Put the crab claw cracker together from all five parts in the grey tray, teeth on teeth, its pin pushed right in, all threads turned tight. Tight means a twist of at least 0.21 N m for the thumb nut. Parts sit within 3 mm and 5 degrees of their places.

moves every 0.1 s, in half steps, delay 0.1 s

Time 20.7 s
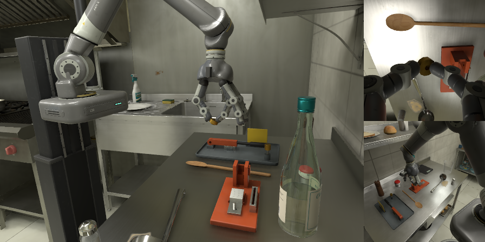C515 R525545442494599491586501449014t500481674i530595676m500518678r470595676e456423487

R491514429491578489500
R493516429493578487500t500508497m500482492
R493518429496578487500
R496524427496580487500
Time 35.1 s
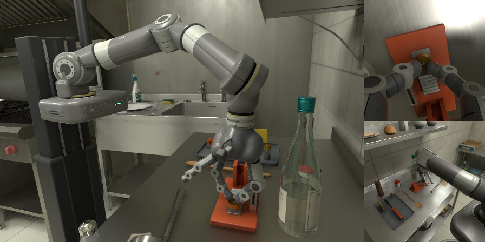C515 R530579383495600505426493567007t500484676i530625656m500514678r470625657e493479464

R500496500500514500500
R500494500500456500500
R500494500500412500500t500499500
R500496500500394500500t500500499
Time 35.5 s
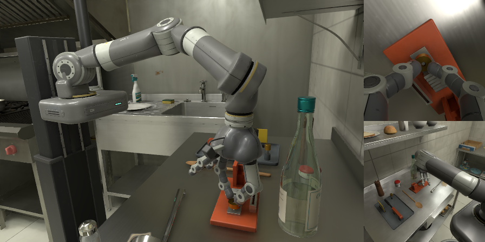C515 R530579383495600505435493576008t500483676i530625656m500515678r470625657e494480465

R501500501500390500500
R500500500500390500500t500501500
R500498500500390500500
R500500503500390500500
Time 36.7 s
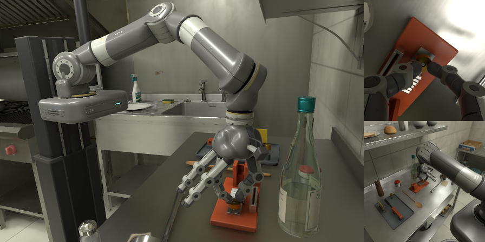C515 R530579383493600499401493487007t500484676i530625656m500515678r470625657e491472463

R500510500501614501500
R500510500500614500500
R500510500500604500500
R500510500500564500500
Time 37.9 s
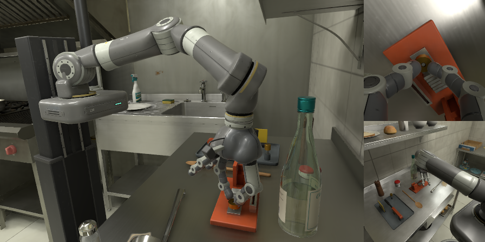C515 R529579383495600506435493576009t500483676i530625656m500515678r470625657e493480465

R501498501500390500500t500501500
R500500500500392500500
R500500500500390500500
R499500501500390500500
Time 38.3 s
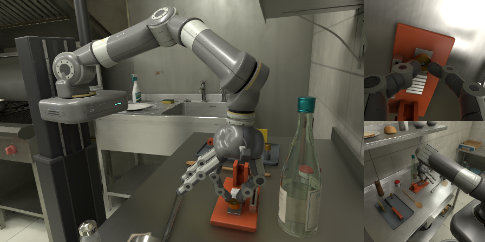C515 R529579383493600500400493501008t500483676i530625656m500515678r470625657e491473463

R499504501500400500500
R500508500500438500500e494488497
R500510500500488500500e503506503
R499510501500548500500
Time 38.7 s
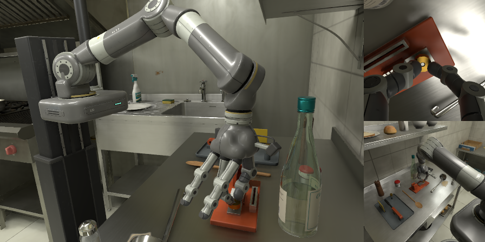C515 R530579383495600495423493436008t500484676i530625656m500515678r470625657e488466461

R497510500500594500500t500499500
R499510499500610500500t500498500m500499499
R500510497500614503500
R500510497500614503500
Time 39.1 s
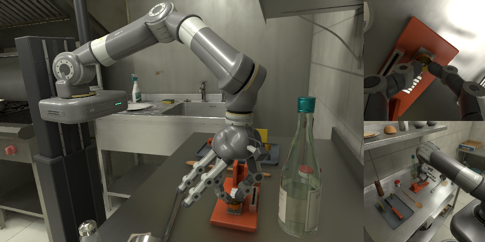C515 R530580383494600499401494487007t500485675i530625656m500515679r470625657e490471463

R499510499499614501500
R499508499500614500500t500497502
R499508499501604501500t500499501i500499501m500496499r500499501
R499500499501564501500t500502500i500494505m500491497r500495504e509528506
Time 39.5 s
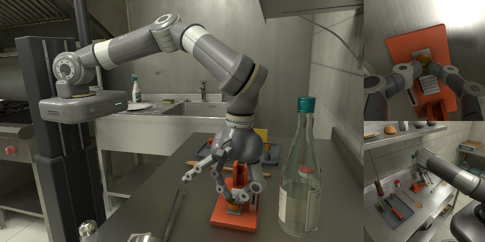C515 R530580383495600504426494567008t500485675i530625656m500516678r470625657e493479465

R499494499501514501500t500504498i500493506m500488495r500493506
R499494499500458500500t500504499i500493506m500489496r500492506
R499494499500412500500t500502499i500492506m500492497r500492506
R499496501500392500500t500497501i500506495m500506502r500506495
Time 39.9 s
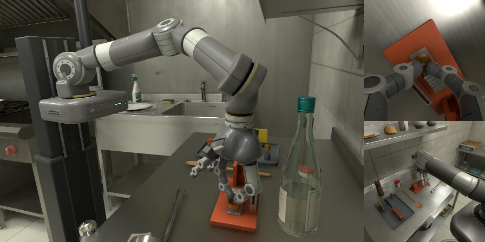C515 R530579383496600505435493576000t500486674i530619662m500509676r470618662e494481465

R503498503500390500500r500508494
R501500501500390500500r500508494
R500500500500390500500t500499501m500502501
R499500501500392500500r500501499
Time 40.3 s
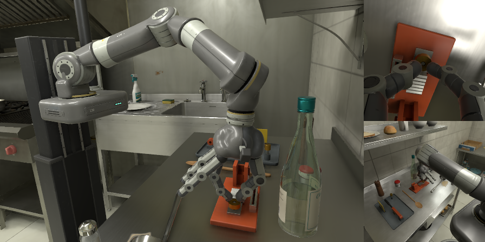C515 R530579383493600500400493501007t500484675i530624658m500514678r470624658e491473463

R499504501500400500500
R500508500500438500500
R500510500500488500500
R499510501500546500500
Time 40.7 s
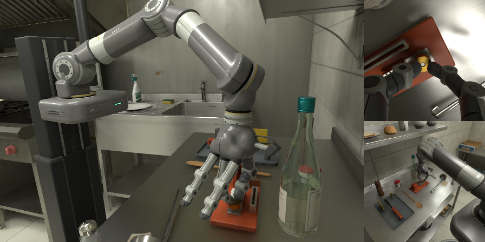C515 R530580383495600496423493436008t500483676i530624657m500515678r470624657e488466461

R499510499499592501500
R499510499500610503500
R499510499501614501500t500499501e520552511
R499510499500614500500
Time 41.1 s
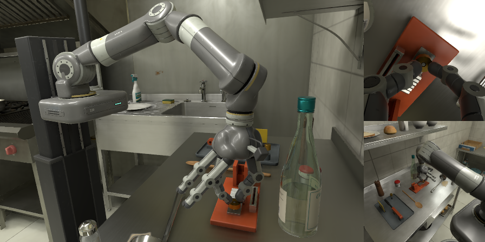C515 R530580383493600499401493487008t500484675i530624657m500516678r470625657e490471463

R499510499499614501500t500498501m500498499
R499510499500614503500
R499508499501606501500
R499502499501566501500m500497499
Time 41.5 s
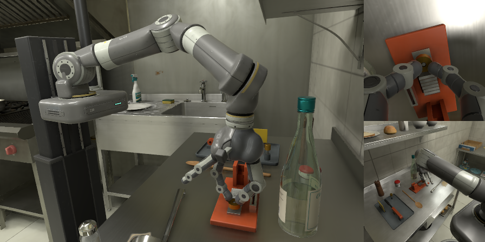C515 R530580383495600504426494567008t500484675i530625657m500516678r470625657e493480465

R497494500501514501500t500497502
R499494499501456501500
R500496500500412500500t500499501
R501498501500394500500t500501499m500501500
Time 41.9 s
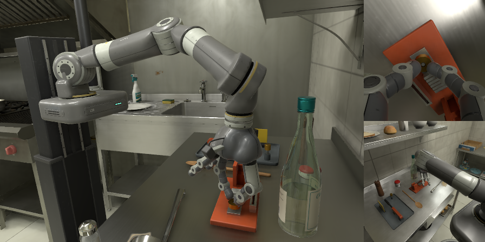C515 R529579383495600505428493569008t500482677i530625657m500513678r470625657e493478464

R500498503500390500500
R500498500500390500500e490470499
R500500500500390500500
R501502501500390500500
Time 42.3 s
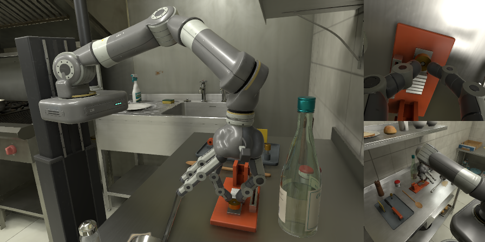C515 R529579383493600500400493501008t500483676i530625657m500514678r470625657e491473463

R499504501500398500500
R499506501500438500500
R500510500500490500500
R500510500500548500500
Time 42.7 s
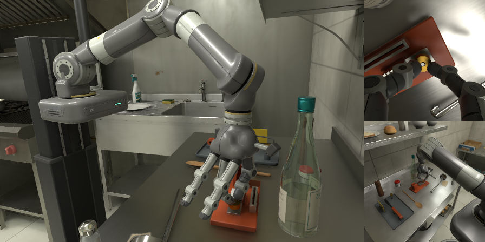C515 R530580383495600496423493436008t500483676i530625657m500514678r470625657e488466461

R499510499500592500500t500499501
R499510499500610503500m500499500
R499510499500614503500
R499510499499614501500
